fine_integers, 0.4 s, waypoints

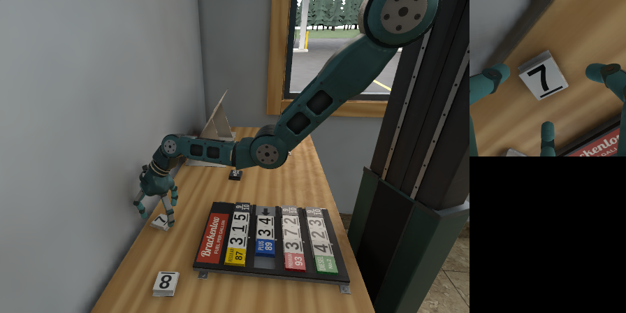R 531 -274 46, 0 0 -100, -98 18 0, 97, tips 0 -57 153, 49 28 153, -49 28 152. Base. Camera 489 392 573, -25 -85 -47, -96 29 -1
53085,-27386,4639,-20097,24090,19,9715,0,-5686,15258,4923,2842,15255,-4929,2846,15234,0,0,0

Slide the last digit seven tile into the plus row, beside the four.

53030,-27476,3745,-20102,24090,-24,8965,0,-5086,15258,4423,2542,15255,-4429,2546,15234,-1,1,-2
